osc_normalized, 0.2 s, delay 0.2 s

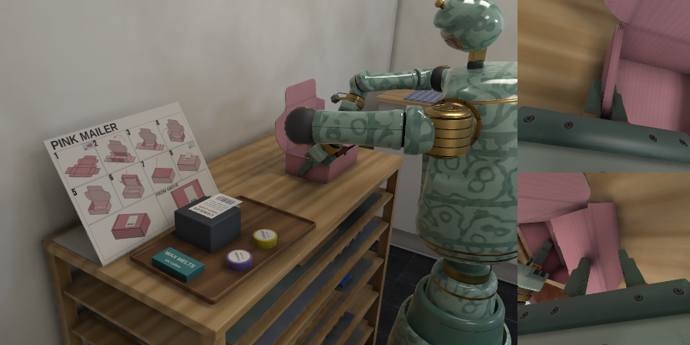R 508 -203 74, 10 52 -85, 5 -85 -52, 44. L 517 33 27, 60 0 -80, 0 -100 0, 9. Base. Camera -127 1254 606, 51 -76 -39, -83 -56 2

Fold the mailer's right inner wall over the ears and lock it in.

[0.006, 0.006, -0.032, -0.200, -0.120, -0.051, 0.20, 0.000, 0.000, 0.000, 0.000, 0.000, 0.000, 1.00, 0.000, 0.000, 0.000]
